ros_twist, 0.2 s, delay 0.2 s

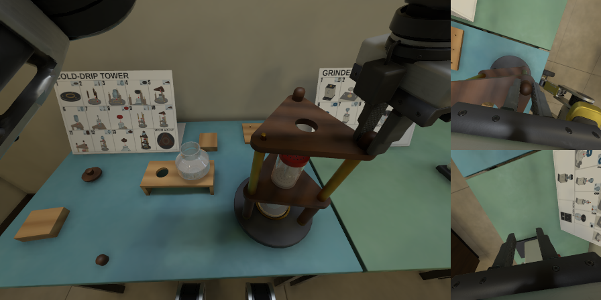R 439 -482 348, -1 -17 -98, 100 -4 0, 38. L 302 -212 331, 2 -19 -98, -99 -10 0, 21. Base. Head 0 46. Camera 120 1 496, 70 0 -72, 0 -100 0

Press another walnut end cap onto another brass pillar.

right_twist: {linear: {x: 0.000, y: 0.000, z: 0.000}, angular: {x: 0.00, y: 0.00, z: 0.00}}
right_gripper: {position: 0.038}
left_twist: {linear: {x: 0.002, y: 0.000, z: 0.044}, angular: {x: 0.00, y: 0.00, z: 0.00}}
left_gripper: {position: 0.000}
cmd_vel: {linear: {x: 0.000, y: 0.000}, angular: {z: 0.00}}
head: {pan: 0.00, tilt: 0.00}
